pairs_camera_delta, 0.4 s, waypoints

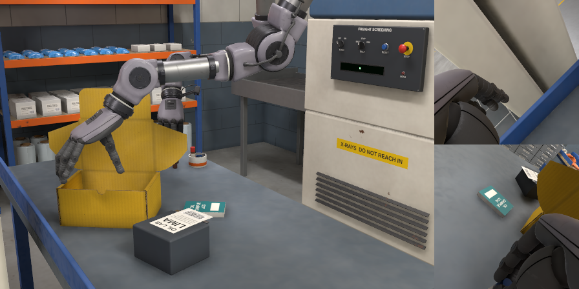R -120 -2 1546, 0 96 26, 7 26 -96, 6, tips 15 35 124, 21 52 125, 5 58 125, -12 41 57, -27 39 52. L -262 57 1067, 1 97 26, 94 -10 33, 96, tips 15 12 123, 26 -105 124, 5 -106 125, -16 -106 122, -40 -102 103. Base. Camera 505, -1 -97 -26

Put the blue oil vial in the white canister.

R: position x=+70 y=-18 z=+68 rotation rx=+0.2 ry=-13.5 rz=-3.6 grip=-6 thumb thumb_x=+1 thumb_y=+12 thumb_z=-4 index index_x=-1 index_y=-5 index_z=-2 middle middle_x=+0 middle_y=-8 middle_z=-3 ring ring_x=+0 ring_y=+1 ring_z=-1 little little_x=+0 little_y=+0 little_z=-1 | L: position x=+0 y=+0 z=+1 rotation rx=+0.0 ry=+0.0 rz=+0.1 | base forward=+0 left=+0 turn_left=+0.0
